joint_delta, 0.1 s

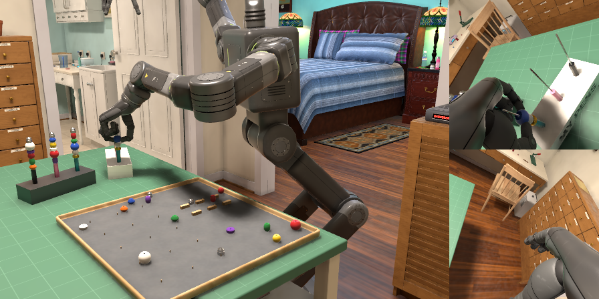R joints 3 129 31 91 120 -77 21, 417 -371 478, 0 0 -100, 100 0 0, 96, tips 15 -12 123, 21 106 124, 4 106 125, -13 107 122, -28 104 102. L joints 79 46 -80 118 51 -70 52, 475 112 97, 0 0 -100, -92 38 0, 7, tips 18 -31 106, 18 -62 108, 7 -45 63, -10 -43 56, -22 -42 51. Torso joints 258. Base. Camera 479 1350 423, -24 -93 -28, -97 26 -1

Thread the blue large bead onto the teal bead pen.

L500499500501499500501493t499498499i501505498m500500500r500501500l501500500 B500500500
